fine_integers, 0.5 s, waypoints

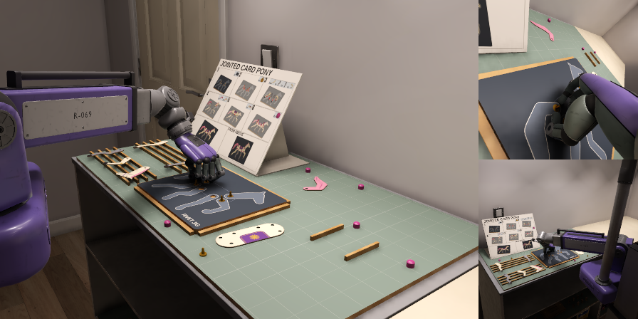R 521 254 18, 0 0 -100, 58 -82 0, 4, tips 18 30 105, 18 64 104, 7 35 83, -9 30 74, -18 31 65. Base. Camera 171 -757 452, 38 86 -33, 91 -40 0
52072,25419,1752,29939,9503,-15,399,1750,3027,10501,1830,6388,10449,673,3464,8326,-854,2974,7447,-1800,3136,6544,0,0,0

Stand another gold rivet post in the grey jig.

52062,25437,3062,29934,9524,-6,637,1776,2987,10402,1729,6688,10549,599,3586,8623,-879,3072,7694,-1801,3259,7089,28,-17,0
